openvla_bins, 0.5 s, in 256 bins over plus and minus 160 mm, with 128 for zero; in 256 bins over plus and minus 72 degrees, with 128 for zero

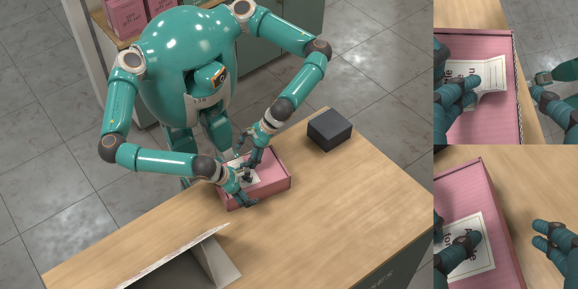R 109 149 1644, 62 35 70, 12 84 -53, 62, tips 0 -39 145, 12 40 147, -12 41 147. L 87 36 1709, -49 61 63, -28 -79 55, 65, tips 0 40 145, 12 -38 147, -12 -45 148. Base. Camera 1459, -8 -63 -77

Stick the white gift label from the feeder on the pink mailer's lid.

128 128 128 128 128 128 132 128 125 128 128 128 128 128 128 128 84 109 121 128 128 128 136 128 128 128 128 128 128 128 134 128 128 128 128
